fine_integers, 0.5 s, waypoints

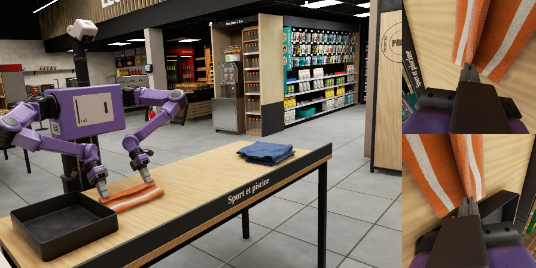R 395 -134 861, 54 -1 -84, 84 -1 54, 5. L 402 86 863, 53 -1 -84, -84 2 -53, 4. Base. Camera 1599 -706 1361, -70 68 -20, 71 71 -7
39540,-13435,86130,19158,18838,5502,499,40175,8591,86257,-18836,19226,-5559,404,0,0,0

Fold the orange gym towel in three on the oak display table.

38076,-13466,83835,18880,18592,5765,637,38680,8698,83876,-18582,18991,-5852,0,0,0,3
